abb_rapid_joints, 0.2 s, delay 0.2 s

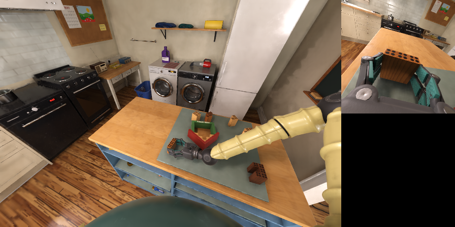R joints 104 26 37 128 -55 36 141, 546 114 59, 26 91 -33, 96 -28 0, 77. Torso joints 701. Base. Camera 132 22 699, 74 20 -65, 26 -97 0
MoveAbsJ [104.4,25.8,37.0,128.3,-55.1,35.6,140.8], vmax, fine, tool0;
g_MoveTo 77.1;
Set_torso [701.2];
Set_base [0.0,0.0,0.0];

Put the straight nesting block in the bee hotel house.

MoveAbsJ [104.4,25.7,36.9,128.3,-55.0,35.7,140.6], vmax, fine, tool0;
g_MoveTo 96.5;
Set_base [0.1,0.0,0.0];
